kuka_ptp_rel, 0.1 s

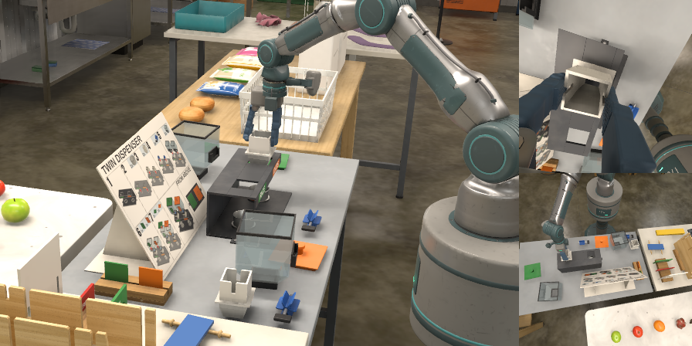R joints 24 50 72 0 58 -124, 649 -280 187, 0 0 -100, -98 -17 0, 59. Torso joints 203. Base. Camera -29 1536 888, 34 -86 -38, -92 -38 4

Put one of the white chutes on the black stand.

PTP_REL {A1 0.01, A2 0.18, A3 0.06, A4 0.00, A5 -0.24, A6 -0.01}
GRIP(49.0)
